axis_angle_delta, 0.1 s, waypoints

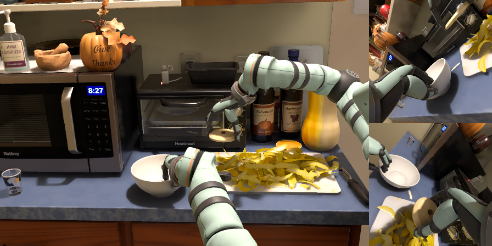R 458 -422 130, -2 0 -100, 85 -53 -1, 70, tips 12 -1 105, 18 81 105, 3 82 105. L 581 -290 58, 22 -38 -90, -45 78 -44, 1, tips 13 -36 104, 18 -49 105, 3 -50 106. Camera 461 574 541, 9 -93 -35, -100 -8 -4

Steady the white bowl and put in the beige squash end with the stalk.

right position: 6.4 3.1 0.0; rotation: 0.01 -0.04 1.00 16.5; gripper: 5.5; thumb: 0.0 0.7 0.1; index: 0.0 -0.4 0.1; middle: 0.0 -0.2 0.0
left position: -0.1 0.0 -0.1; rotation: -0.76 -0.65 0.06 0.4; gripper: 0.0; thumb: 0.0 -0.2 -0.1; index: 0.0 0.2 -0.1; middle: 0.0 0.3 -0.1
